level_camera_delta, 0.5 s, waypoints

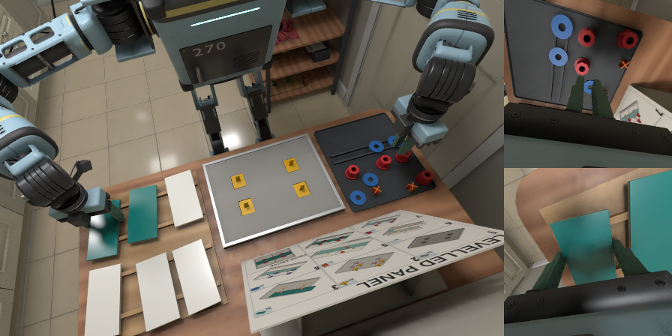R -433 669 249, 1 100 -1, 98 -1 19, 75. L 318 593 389, 0 100 -1, 29 -1 -96, 13. Base. Camera 701, -6 86 50, 100 7 0

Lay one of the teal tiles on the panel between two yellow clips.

R502488501500500500490 L500500500500500500500 B500500500
